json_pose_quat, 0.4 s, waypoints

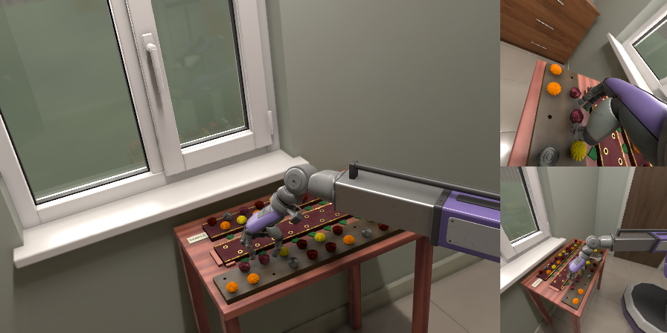R 551 580 49, 0 0 -100, 28 96 0, 41, tips 15 20 122, 24 75 123, 7 75 123, -8 31 78, -18 32 70. Camera -427 711 804, 88 -11 -46, -19 -97 -12
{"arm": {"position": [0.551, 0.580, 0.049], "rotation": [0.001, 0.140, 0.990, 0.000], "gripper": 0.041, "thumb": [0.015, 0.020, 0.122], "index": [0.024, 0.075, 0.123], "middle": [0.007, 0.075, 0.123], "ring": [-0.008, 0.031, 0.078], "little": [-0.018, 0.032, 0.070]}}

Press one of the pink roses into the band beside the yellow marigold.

{"arm": {"position": [0.551, 0.581, 0.035], "gripper": 0.007, "thumb": [0.015, 0.034, 0.122], "index": [0.024, 0.062, 0.122], "middle": [0.007, 0.065, 0.123], "ring": [-0.008, 0.030, 0.077], "little": [-0.018, 0.032, 0.071]}}
